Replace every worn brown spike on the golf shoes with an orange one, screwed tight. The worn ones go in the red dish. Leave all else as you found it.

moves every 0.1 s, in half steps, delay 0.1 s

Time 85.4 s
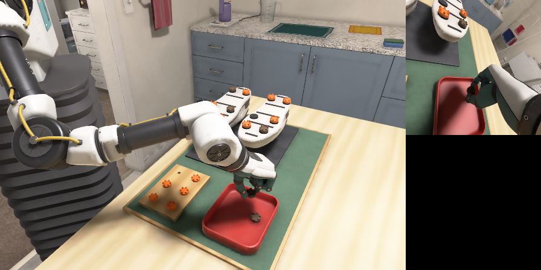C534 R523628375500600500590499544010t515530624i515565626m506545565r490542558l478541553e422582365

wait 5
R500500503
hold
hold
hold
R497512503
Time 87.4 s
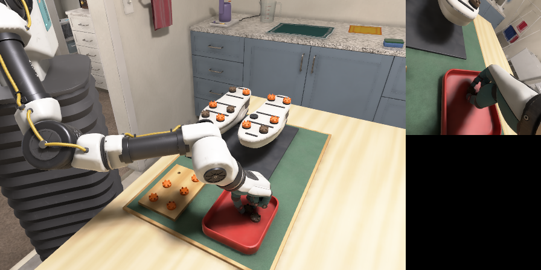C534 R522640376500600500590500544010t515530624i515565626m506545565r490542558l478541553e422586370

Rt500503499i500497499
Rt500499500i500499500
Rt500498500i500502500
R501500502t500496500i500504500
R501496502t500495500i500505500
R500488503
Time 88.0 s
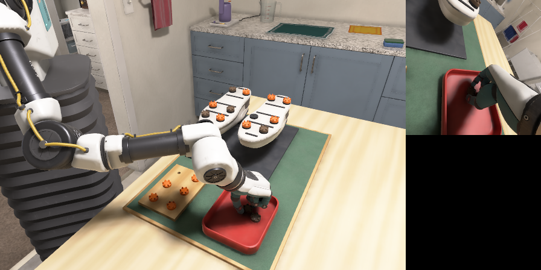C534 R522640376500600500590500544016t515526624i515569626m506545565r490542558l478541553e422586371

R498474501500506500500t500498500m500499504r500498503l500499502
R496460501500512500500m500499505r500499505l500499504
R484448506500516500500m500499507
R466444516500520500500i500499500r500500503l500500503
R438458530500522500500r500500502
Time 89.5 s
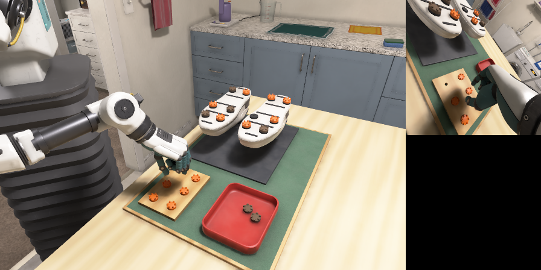C534 R473628398501600500600499498018t515524624i515570626m507543574r490540566l479539559e378587360

R472532517498516501500
R491530508
R498520504
R501510502500500500500
hold
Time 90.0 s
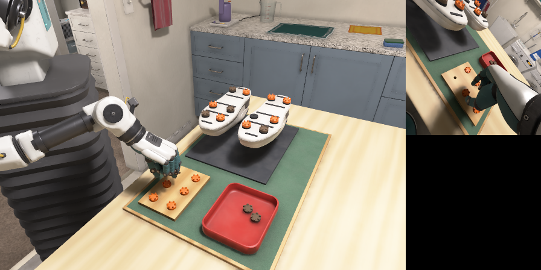C534 R470633399500600500600500490018t515524624i515570626m507543574r490540566l479539559e371595372

R500502503
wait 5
R501502502
hold
hold
hold
R501510504
R501518504
R500528503
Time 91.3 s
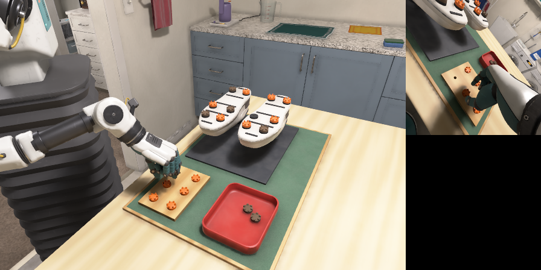C534 R470634400500600500600500490018t515524624i515570626m507543574r490540566l479539559e370595374

R500532503
R500526503
R500516503
hold
hold
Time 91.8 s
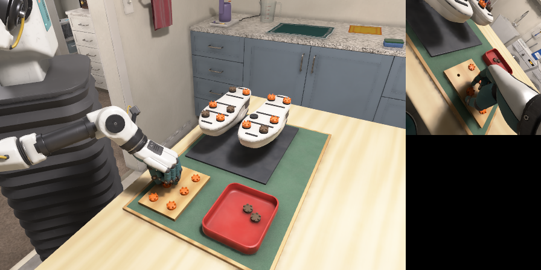C534 R470639400500600500600500490018t515524624i515570626m507543574r490540566l479539559e369597377

R500504500t500505500i500494500
hold
Rt500505500i500493500
Rt500504500i500493499
Rt500499500i501492499
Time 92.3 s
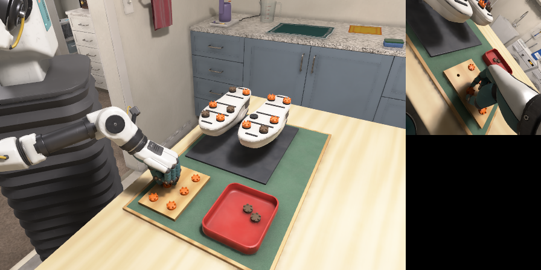C534 R470639400501600500600499490011t515528625i515565626m507543574r490540566l479539559e369597377

Rt500502500i500495499
Rt500507498i501492498m500500499r500500499l500500499
Rt501513497i501490497m500500497r500500497l500500497
R500504503t501514496i502489496l501500497
R500498503i502488496m500500497r500500497
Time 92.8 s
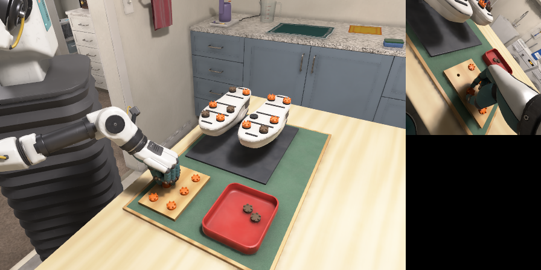C534 R470639400501600500600499490009t515529624i515563626m507543572r490540564l479539557e369597377

R500488503m500500497r500500497l501501498
R503470503500490500500t501510497i502489497m500500497l500500498
R507454505500480500500t501506499i501493499m500500497r500500497l500500498
R519442513500466500500i501494499m500500497l500500498
R535436522501456502500r500501498l500501499
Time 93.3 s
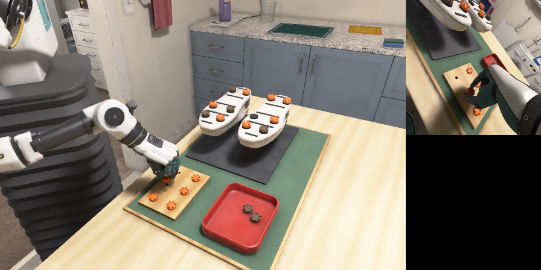C534 R471631400500600500600500503010t515528624i516563626m507544567r490540560l479539554e374590365

R554430535500444500500m500501499
R565428541498438501500t500508498i500492498r499502499
R571430544500436500500t501509498i501491497m500501499l500501499
R572432546500436500500t500510498i501490497m500500498r499501499
R572434546500436500500t501511497i502489497r500501498l500501498
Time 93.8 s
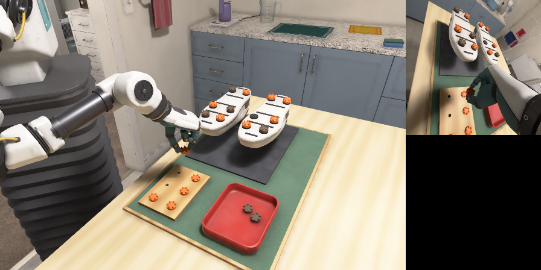C534 R487613409500600499585501552010t515528624i515562626m507545565r490542558l478541553e400580354

R575434546501434502500t501513497i502488497m500500498
R575444546501436502500t501513496i502488496r500501498
R579452551502436499500
R584468554502436499500m500500499
R588480556502436499500
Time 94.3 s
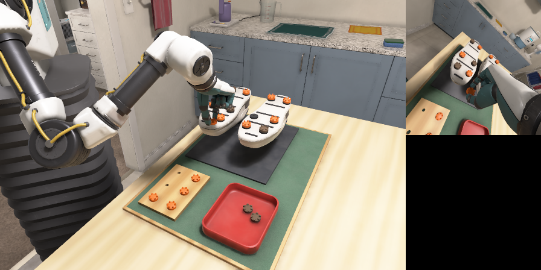C534 R506600421499600500544500590009t515529624i516562626m507545563r490543556l478542551e430588380

R584492554499440498500
R579498551499444498500
R571500544499450498500
R560500538499456498500
R553502533500462497500
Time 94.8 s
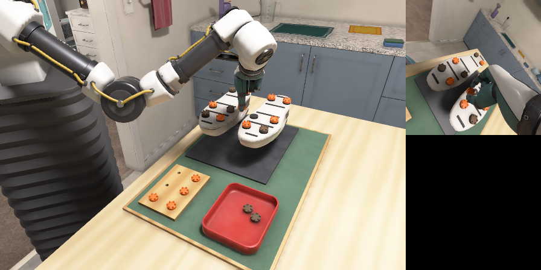C534 R526598433499600500498500600009t515529624i515562626m507545563r490543556l478542551e455574408

R543508528500466497500
R535516522499472498500
R522518516499482498500
R508514509500492500500
R498510501t501511498
